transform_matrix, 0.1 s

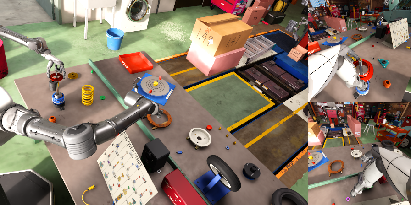R 527 -631 1238, 40 29 -87, 52 -85 -4, 104, tips 9 -10 133, 25 112 135, 7 113 135, -11 113 131. L 567 64 1067, -40 -31 -86, -62 78 1, 54, tips 11 -3 134, 18 -98 136, 7 -48 68, -11 -47 60. Base. Camera -357 -916 2171, 70 21 -68, 46 -86 21
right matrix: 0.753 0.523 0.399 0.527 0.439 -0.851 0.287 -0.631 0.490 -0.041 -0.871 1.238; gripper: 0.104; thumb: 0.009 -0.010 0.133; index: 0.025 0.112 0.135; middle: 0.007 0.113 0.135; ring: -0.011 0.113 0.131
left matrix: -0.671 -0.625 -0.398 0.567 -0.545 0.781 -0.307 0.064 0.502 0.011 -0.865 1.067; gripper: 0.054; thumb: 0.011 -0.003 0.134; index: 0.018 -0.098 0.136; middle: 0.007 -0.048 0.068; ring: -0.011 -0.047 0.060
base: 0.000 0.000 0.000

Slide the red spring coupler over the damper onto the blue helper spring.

right matrix: 0.753 0.524 0.399 0.527 0.439 -0.851 0.288 -0.631 0.490 -0.042 -0.871 1.238
left matrix: -0.672 -0.627 -0.395 0.567 -0.546 0.779 -0.307 0.064 0.500 0.009 -0.866 1.014; gripper: 0.039; thumb: 0.013 -0.036 0.132; index: 0.019 -0.065 0.133; middle: 0.007 -0.048 0.069; ring: -0.012 -0.047 0.060
